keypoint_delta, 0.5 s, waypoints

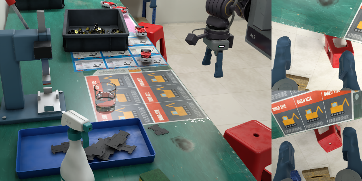R 62 352 1378, 0 100 0, -23 0 97, 72. L 230 435 989, 0 100 0, -23 0 97, 72. Base. Camera 713, 1 46 89, 100 -3 0

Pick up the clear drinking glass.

B513493471
